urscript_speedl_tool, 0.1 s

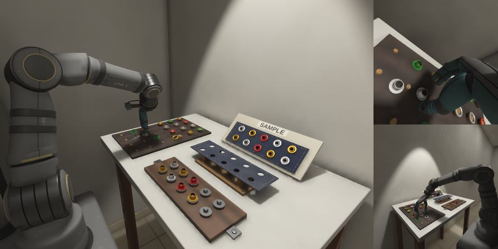R -169 326 766, 0 100 -1, -35 0 94, 43, tips 13 12 105, 18 67 105, 3 67 105. Base. Camera 359, 0 38 93, 100 0 0

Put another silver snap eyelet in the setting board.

speedl(in_tool([-0.001, -0.005, 0.050, 0.00, 0.00, 0.00]), a=5)
rq_move(168)
set_thumb([0.000, 0.051, 0.000])
set_index([0.000, -0.051, 0.000])
set_middle([0.000, -0.052, 0.000])
set_base([0.000, 0.000, 0.00])
